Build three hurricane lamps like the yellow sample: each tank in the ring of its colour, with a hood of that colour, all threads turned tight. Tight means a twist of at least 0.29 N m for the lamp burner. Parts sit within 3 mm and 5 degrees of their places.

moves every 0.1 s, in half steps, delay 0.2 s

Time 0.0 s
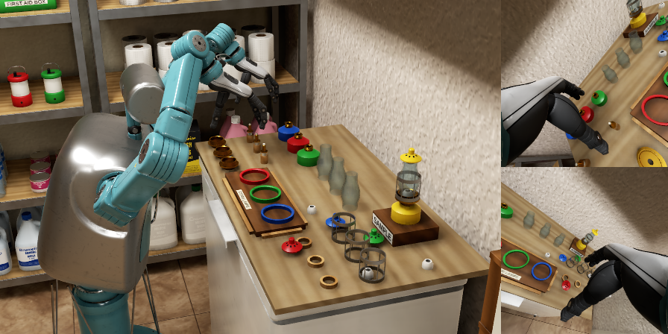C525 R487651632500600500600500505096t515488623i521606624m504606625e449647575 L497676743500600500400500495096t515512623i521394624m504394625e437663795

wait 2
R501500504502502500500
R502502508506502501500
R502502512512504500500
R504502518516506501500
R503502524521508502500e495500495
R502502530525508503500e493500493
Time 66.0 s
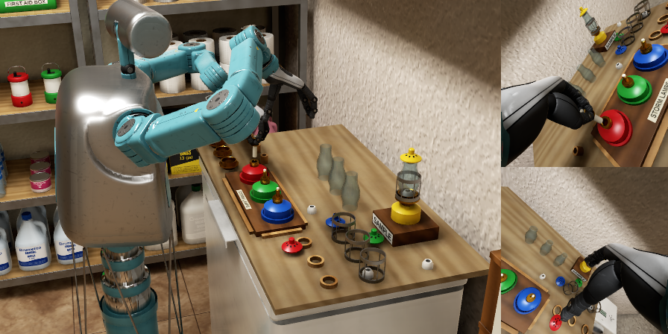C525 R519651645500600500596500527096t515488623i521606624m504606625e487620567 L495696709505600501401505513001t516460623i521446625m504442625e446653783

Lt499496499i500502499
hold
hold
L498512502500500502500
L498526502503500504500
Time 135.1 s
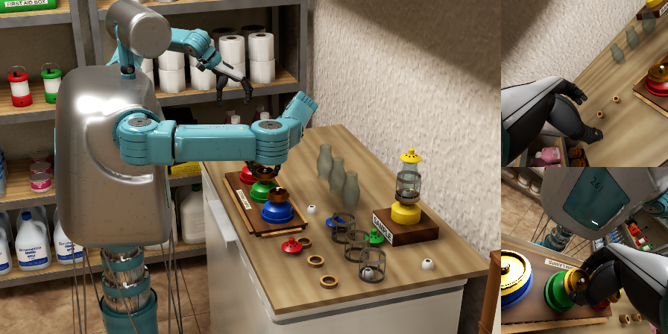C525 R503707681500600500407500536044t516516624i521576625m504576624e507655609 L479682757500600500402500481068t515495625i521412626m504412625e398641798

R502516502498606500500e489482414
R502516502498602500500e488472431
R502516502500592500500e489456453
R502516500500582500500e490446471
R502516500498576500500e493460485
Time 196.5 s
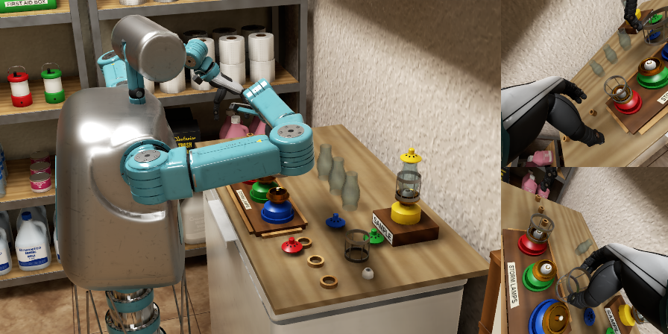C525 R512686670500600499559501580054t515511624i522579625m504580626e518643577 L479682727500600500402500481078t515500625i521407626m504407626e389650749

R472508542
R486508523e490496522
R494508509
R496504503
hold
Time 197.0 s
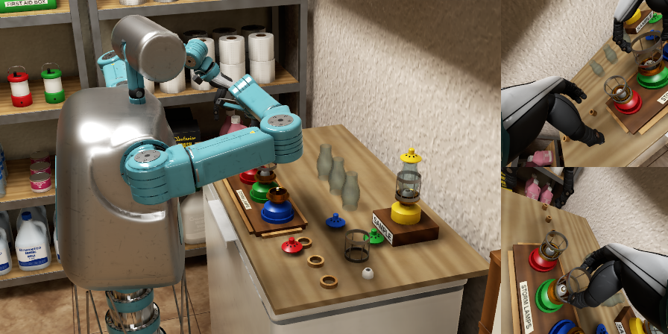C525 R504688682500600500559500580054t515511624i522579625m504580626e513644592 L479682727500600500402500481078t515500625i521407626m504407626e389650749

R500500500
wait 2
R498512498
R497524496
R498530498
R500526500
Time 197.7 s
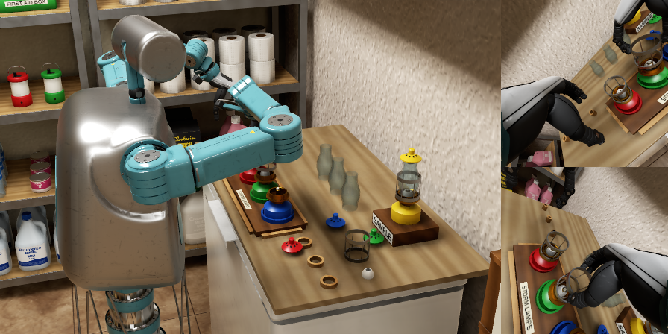C525 R504690682500600500559500580054t515511624i522579625m504580626e513644593 L479682727500600500402500481078t515500625i521407626m504407626e389650749

R498520500
R500512500
R500506500
R500504500
Ri498489498m501493498
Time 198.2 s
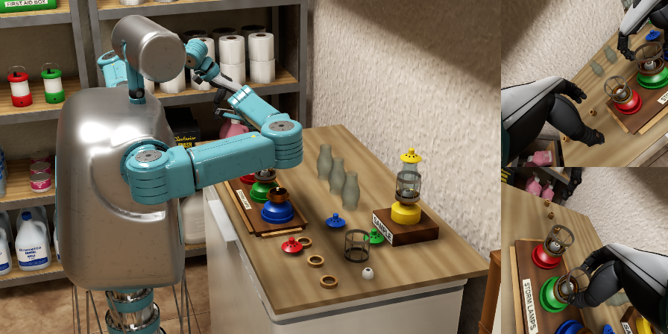C525 R503696682500600500559500580054t515511624i522579625m504580626e514648592 L479682727500600500402500481078t515500625i521407626m504407626e389650749

hold
hold
Rt500509500i500494500m501497500
R500498500t500501500i501500500m500500501
Rt500499500i501501500m500501500
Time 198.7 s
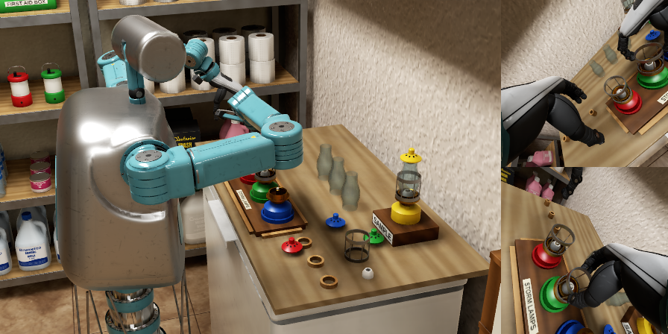C525 R503696682500600500559500580055t515510624i520579625m504580625e514648592 L479682727500600500402500481078t515500625i521407626m504407626e389650749

Rt500499500i500502500m499502500 L504500497
Rt500498500i500502500m500502500 L521504484500504500500
R502496500t500498500i500503500m500503500 L545508469500506500500
R503472495t500493500i500509500m500508500 L570512453500510500500
R509450486t500503500i500497500m500496500 L586514442500512500500
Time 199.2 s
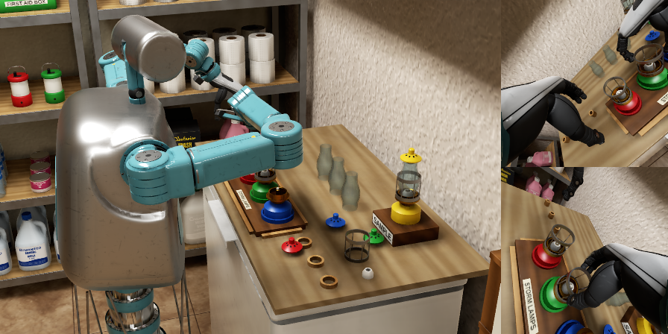C525 R503696682500600500559500580059t515508624i521582625m504583626e514648592 L480682725500600500402500482078t515500625i521407626m504407626e391650749

R528458458t500511500i500489500m500489500 L591516437500512498500
R549480427t500512500i500488500e527492421 L593516435500512498500
R559504407t500511500m500494500e529502400 L593516435500514500500
R560518404t500509500i500495500m500495500e522510398 L593514436502514500500
R560524404t500502499m500497499 L591514437502512498500
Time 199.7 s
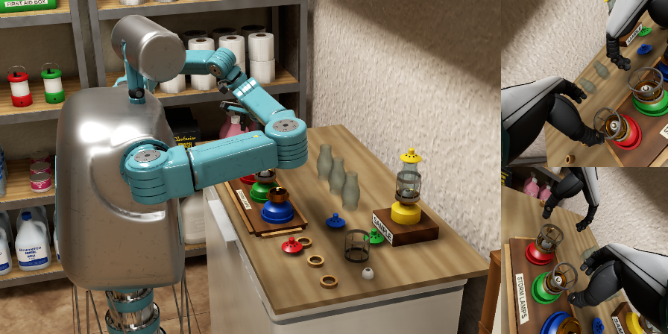C525 R510688671500600500559500580046t515515625i521576625m504576626e518644578 L504687709499600500400499493078t515500625i521407626m505407626e426650751

R560524404498502500500i500498500 L591516437500512498500
R560524404t500500499i500499500m500499500 L593516436500512498500
R560526404t500508499i500496499m500497499 L593516436500514498500
R562524404t500501501i500499500m500499500e485514403 L591516437500514498500
R560524404500502500500t500500501i500499500m500499500e479510406 L592516439500512498500
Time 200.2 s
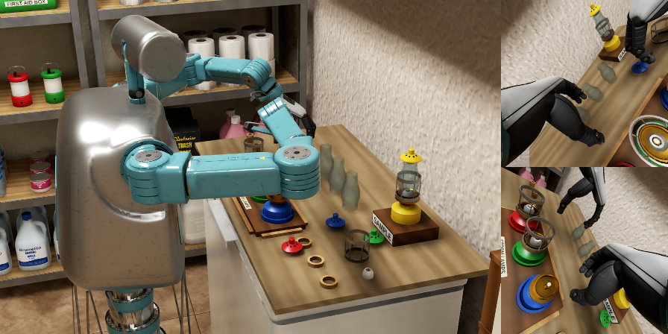C525 R526694646500600500560500580038t515519624i521572625m504572625e520650551 L529690693499600500400499505078t515500625i521407626m505407626e453652741

R561524406t500505500i500496500m500498500e474510411 L594516438500512498500
R560526404t500501500i500501500m500501500 L592518439500512498500
R562524404 L586518442500512498500
R560524404500502500500 L577520448500512498500e555504426
R561524406 L558518464
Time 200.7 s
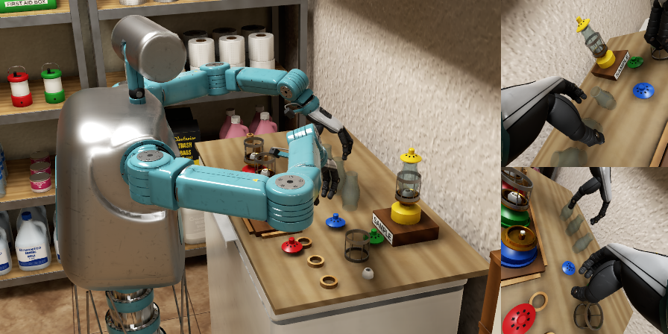C525 R541700623500600500561500580029t515525624i521568625m504570625e515652532 L551695678499600500401499515078t515499625i521407626m505407626e470654726

R560524404 L535514479502504498500t500498500i500501500m500502500
R561526406 L517510493t500493500i500507500m500508500
R558532411e475504466 L508508498t500489500i500511500m500511500
R547552427 Lt500489500i500510500m500512500
R533568449 Lt500490500i500510500m500505500
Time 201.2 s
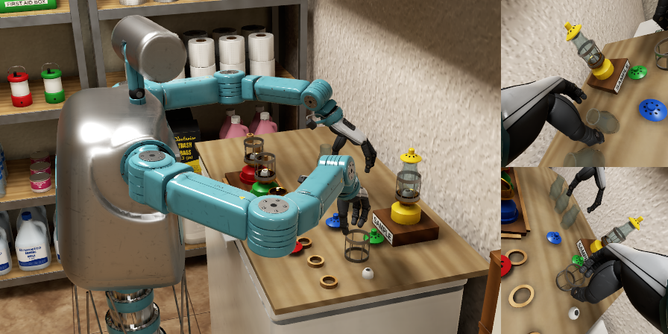C525 R559707596500600500561500579034t515523624i521571625m504572625e505656515 L564699669499600501402499522069t515496625i521411626m505411626e479655712

R517564472498502500500 Lt500497500i500505500m500506500
R508544488 L500500500t500498500i500504500
R502526500 Lt500501500m500501500
R500514500 Lt500496499i500505499m500501499
Lt500499500i500501500
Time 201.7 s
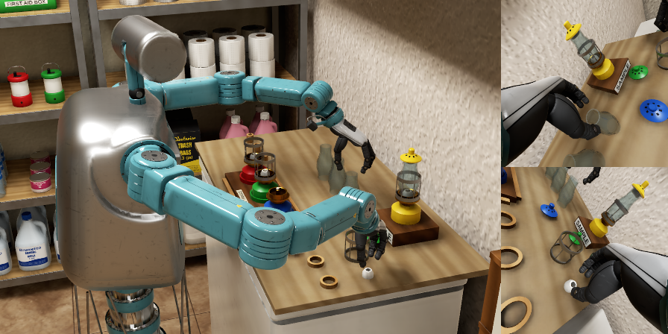C525 R565720587499600500562501579034t515523624i521571625m504572625e504660514 L564699669500600501402500522049t515486625i521422626m505422626e479655713

Lt500497500i500502500m500502500
Lt500499500i500498500m500501500
Lt500499500
R500500500
L500506500t500499500i500501500
L502518502t500493499i500505499m500502499
L502526502t500497500i500501500m500501500
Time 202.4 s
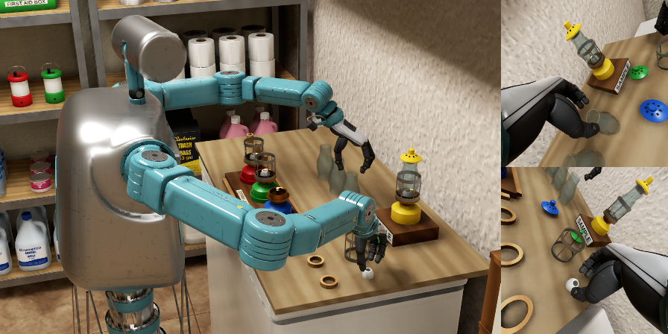C525 R565722586500600499562501579034t515523624i521571625m504572625e504661514 L564699669500600501402500522045t515483624i521424625m505424625e479655713

L500526500t500492499i500505500m500503500
L500522500t500498501m499504501
L500516500t500497500i500504500
L500510500t500497500i500504500m500505500
L500506500t500496500i500504500m500505500
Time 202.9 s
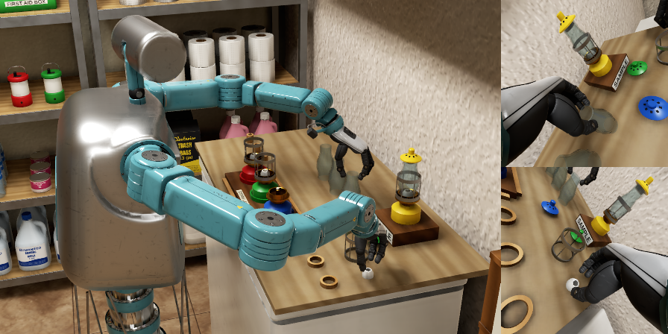C525 R565722586500600499562501579034t515523624i521571625m504572625e504661514 L564706669500600501402500522033t515477624i521430625m504428625e479659712

Lt500501500i500499500m500505500
Lt500498500i500501500m500501500
Lt501490498i499505499m500501499
Lt501483496i499510498m500503498
Lt501485496i499508498
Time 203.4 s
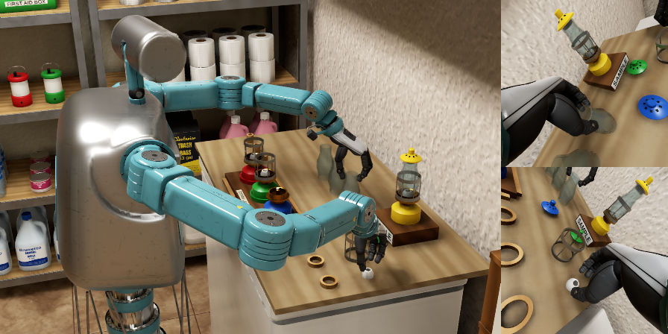C525 R565722586500600499562501579034t515523624i521571625m504572625e504661514 L564706669500600501402500522030t515476625i521432625m504431626e479659712

L500496500t501485496i500510497m500506498
L500476500
L496448501
L484422503498502498500t501484496
L471408506t501483496i499510498e487452527
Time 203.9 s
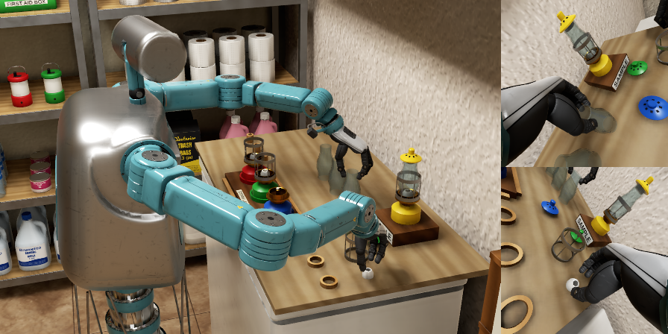C525 R565722587500600499562501579034t515523624i521571625m504572625e504661514 L564701669500600500402500522028t515475624i521432625m504431625e479657713

L455406509500502500500
L441414512
L427428514500502500500
L415438515500504500500
L408448518
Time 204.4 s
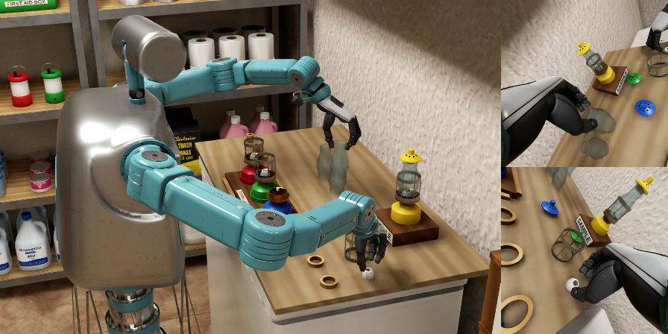C525 R565722586500600500562501579034t515523624i521571625m504572625e504661514 L553681671501600500403501523028t515474624i521432625m503431625e474648720

L406456519500504502500e447476551
L402462518500504502500
L400466518500504502500
L400470520500504502500
L402476520500504502500
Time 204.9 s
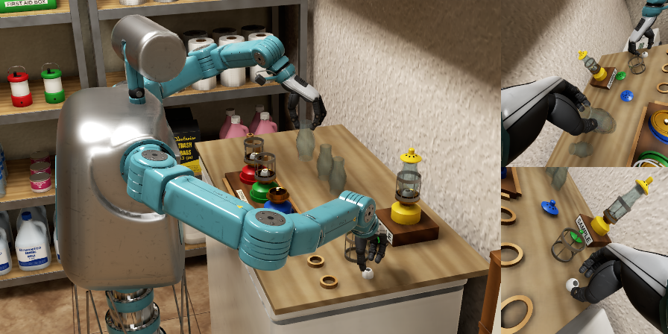C525 R565722586500600500562501579034t515523624i521571625m504572625e504661514 L526668676502600501404502526028t515474624i521432625m503431625e458641736

L407486516500504502500
L419498514
L445510511500502502500
L471516506t500484496i500511497
L488514502
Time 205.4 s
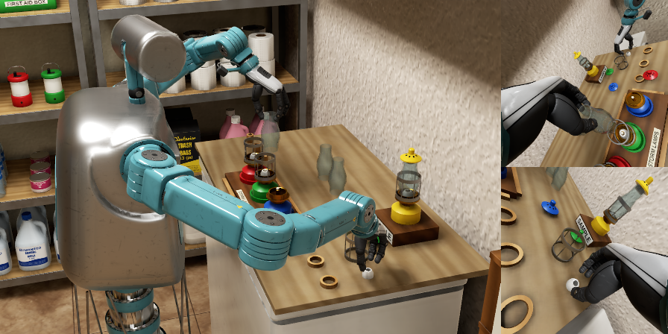C525 R565722587500600500562501579034t515523624i521571625m504572625e504661514 L506665680502600501404502529028t515474624i521432625m503431625e445641744

L496510501
hold
hold
hold
R500512502t500501500 L502512498e496500503
R500524502t500505499i500497499m500499500 L501526496e496504503
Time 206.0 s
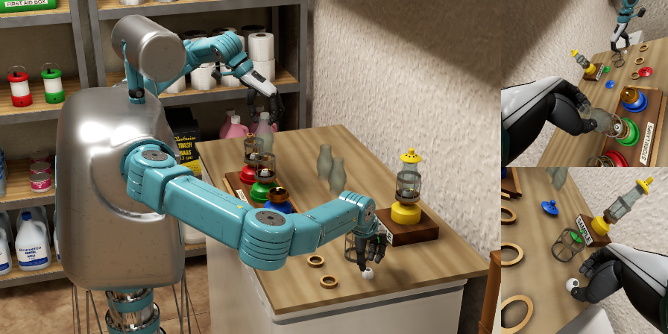C525 R565722586500600499562501579034t515523624i521571625m504572625e504661514 L503668680501600501404501529028t515474624i522433625m503431625e442643746

R500530502t500502500i500498500 L501542496
R500526500t500503500i500498500 L500552498
R500518500t501508498i500495499m500497499 L500552500
R500512500t500502500i500497500m500496500 L498546500
R500508500t500502501i500497501 L500536500
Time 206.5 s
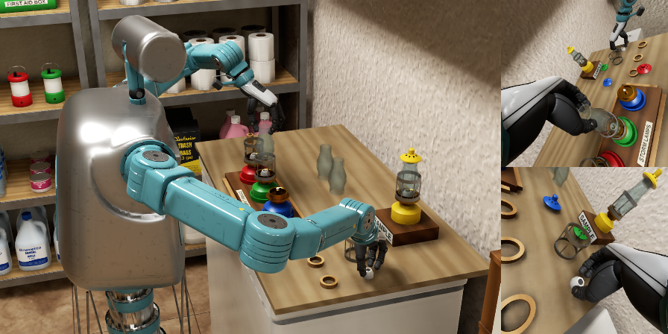C525 R565728587499600499562501579029t515526624i521569625m504571625e504663515 L503677680501600501404501529028t515474624i522433625m503431625e441647747

R500506500t499495501i500503501m500497501 L500526500
Rm500496500 L500518500
Rm500496500 L500512500
Rm500495500 L500508500
Rm500496500
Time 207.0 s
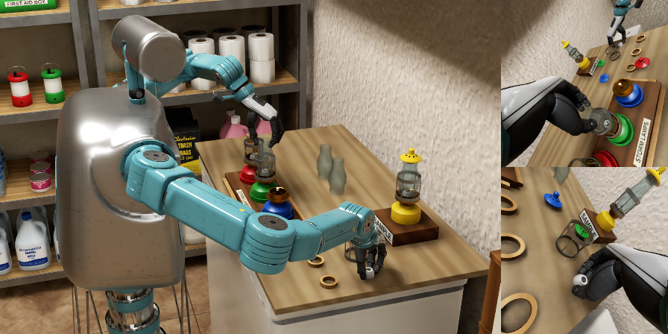C525 R565729587500600500562501579025t515526624i521567625m504566625e504664516 L503684680501600501404501529028t515474624i522433625m503431625e440650747

Rm500495500 L500502500
Rt500501500i500501500m500499500
Rt501508499i500496499m500498499
Rt501515497i500491498m501497498
Rt501517496i500489498m501495498
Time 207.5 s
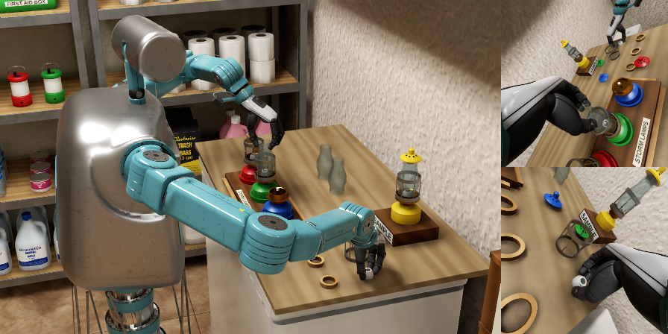C525 R565729587500600500562500579025t515525624i521568625m504561625e504664516 L503686680501600501404501529028t515474624i522433625m503431625e440650747

R498488500m501494497 Lt501492498i499505498m501503499
R498462502t500515496i499493498m500491497 L502498500t499500500i500501500m500501500
R494432511t500509498i499496499m500493498 Lt500501500i500499500m500499500
R484412524 L500498500t500501500i500498500m500498500
R469410539e504462499 Lt500501500i500498500m500497500
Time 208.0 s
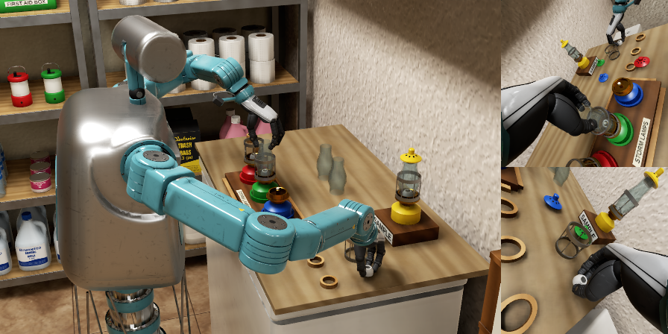C525 R564724587500600499562501579018t516529624i521562624m504562625e504661515 L503686680501600501404501529030t514476624i521432625m504431625e440650747

R456420554500498500500 Lt500502500i500497500m500497500
R444440568t500511497 L500486500t501508500i500492500m500492500
R440458579t500513496i500495498m500493497 L500464500t501510500i500490500m500492500
R435472584t500514496i500494498m500492497 L517450505500498500500t501504500i500496500m500498500
R433482585t500515496i500493498 L549448513500494500500m500501500
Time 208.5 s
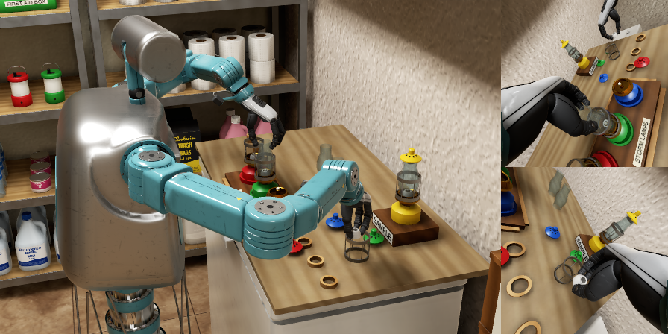C525 R555706598500600500561500579019t516528624i521563625m504562626e506655516 L503684680501600501404501529038t514479624i521428625m504426625e440650747

R432488587502498500500e531490553 L577466517498490500500
R434490587 L592496520498490500500e542492477
R432492587500498502500 L596520524500488500500e542504477
R432490587500498502500 L596532524502488498500e544512475
R432492587 L595540524500488498500
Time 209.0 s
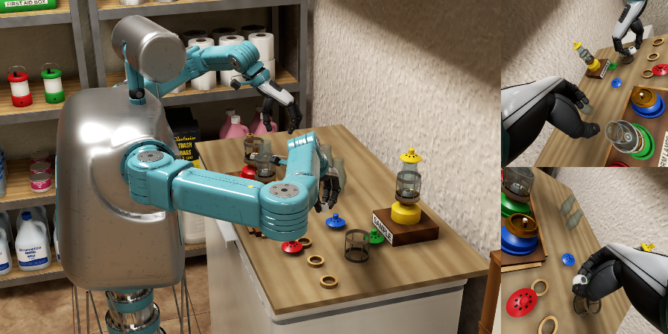C525 R536700623500600500561500579018t516529624i521562624m503562626e515652532 L520676684500600500403500523045t515483624i521423625m504423625e450646742

R431492585500498500500 L594542522500488500500
R433496583 L592548522500486500500
R440500577 L590552521500488498500
R451504563t499514496m501491496 L582554520502490498500
R467504541502498500500 L567556517502490498500
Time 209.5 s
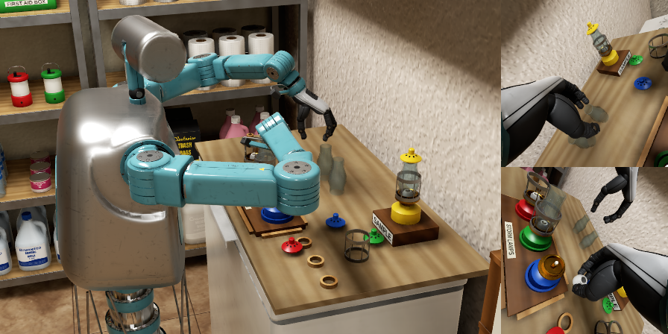C525 R518699645500600500560501580018t516529624i521562624m503562626e520652556 L544686690499600500401499512045t515483624i521423625m504423625e463651733

R482506522 L547550511
R491508508t498509498i500497499m501493497 L527538505500496498500
R496506503500500500500 L513524502
L504514501
Rt499510497 L500508502
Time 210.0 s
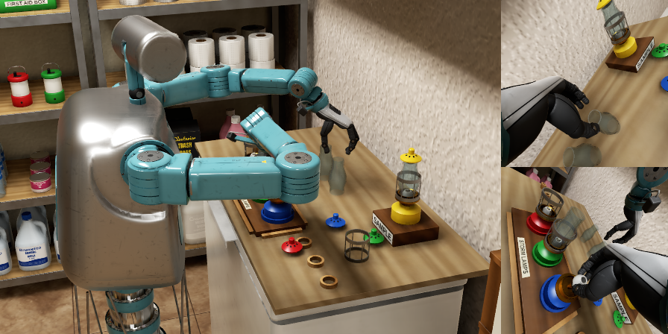C525 R512700653500600500559500581019t515528624i521562624m504562626e521653563 L557698693500600500400500506045t515483624i521423625m504423625e468656727

hold
hold
hold
R498508500499500496500 L500512500t500498500i500501500m500501500e500498500
R496518499498500492500 L502524500t500492499i500505499m500503499
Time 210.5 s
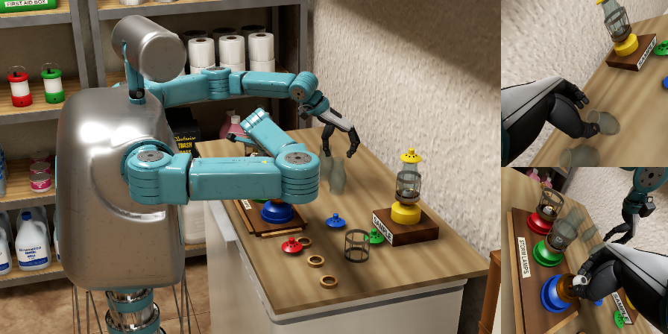C525 R512700653500600500559500581019t515528624i521562624m504562626e521653563 L558699693500600500400500506045t515483624i521423625m504423625e468657727

R496522499 L500528502t500497500i500502500m500501500
R500520500498500498500e501502504 L500526500t500493499i500505500m500503500
R502514500 L500518500t500502500m500504500
R500508500 L500512500i500504500m500505500
R500506500 L500506500i500504500m500505500
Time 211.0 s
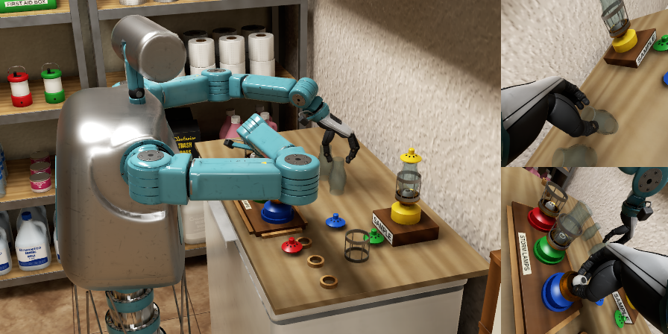C525 R512705653503600499559499581019t515528624i521562624m504562626e521654564 L558705693500600500400500506036t515478624i521428625m504426625e468659727

L500504500i500504500m500504500
R500502500 Li500504500m500505500
L500502500i500504500m500505500
Li500504500m500505500
Rt501510497 Li500505500m500499500
